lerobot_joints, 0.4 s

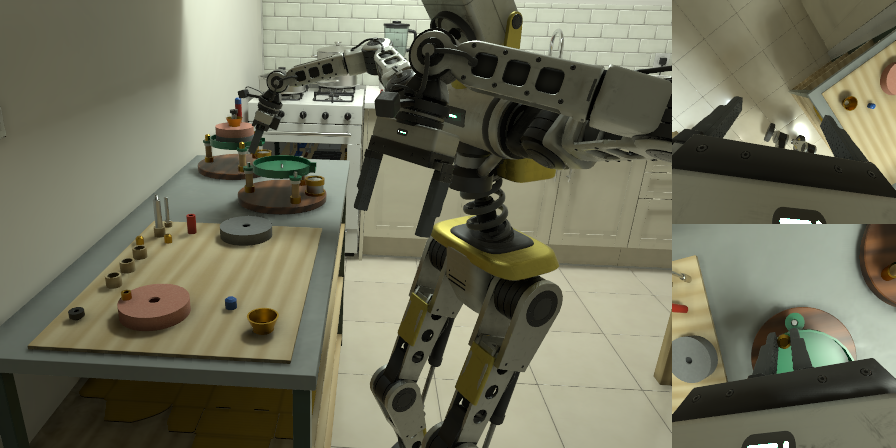R joints 58 113 -77 86 -76 53 -1, 276 -684 166, 33 -16 -93, -46 -89 -1, 18. L joints 130 67 -107 123 97 -91 -114, 396 280 311, 30 6 -95, 21 -98 0, 110. Torso joints 444. Base. Camera 776 880 575, -41 -83 -37, -90 44 2
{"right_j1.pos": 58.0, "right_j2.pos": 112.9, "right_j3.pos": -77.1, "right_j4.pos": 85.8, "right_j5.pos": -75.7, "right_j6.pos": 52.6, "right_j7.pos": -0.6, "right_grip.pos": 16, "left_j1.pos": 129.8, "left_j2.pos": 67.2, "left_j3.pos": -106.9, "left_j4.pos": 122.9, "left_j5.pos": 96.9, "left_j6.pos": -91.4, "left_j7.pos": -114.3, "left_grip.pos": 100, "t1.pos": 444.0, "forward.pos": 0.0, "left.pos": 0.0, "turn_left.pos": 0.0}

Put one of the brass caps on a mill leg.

{"right_j1.pos": 58.2, "right_j2.pos": 112.6, "right_j3.pos": -81.0, "right_j4.pos": 83.3, "right_j5.pos": -74.0, "right_j6.pos": 49.2, "right_j7.pos": -3.5, "right_grip.pos": 0, "left_j1.pos": 129.8, "left_j2.pos": 67.2, "left_j3.pos": -106.9, "left_j4.pos": 122.9, "left_j5.pos": 96.9, "left_j6.pos": -91.5, "left_j7.pos": -114.3, "left_grip.pos": 100, "t1.pos": 444.1, "forward.pos": 0.0, "left.pos": 0.0, "turn_left.pos": 0.0}
